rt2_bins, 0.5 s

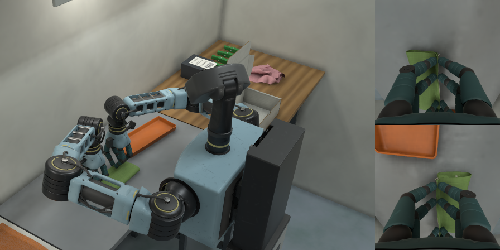R 470 -109 37, -1 0 -100, -100 5 1, 1, tips 18 -9 131, 19 9 131, -19 8 131, -19 -9 131. L 472 26 39, -1 0 -100, 100 -5 -1, 0, tips 19 8 131, 19 -8 131, -19 -8 130, -19 8 130. Base. Camera -365 991 1162, 38 -73 -57, -86 -50 7

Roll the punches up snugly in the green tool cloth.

0 129 129 128 128 128 128 248 128 126 128 128 130 128 128 131 128 128 126 128 129 128 128 128 128 128 252 128 130 128 128 125 129 128 125 129 128 132 129 128 128 128
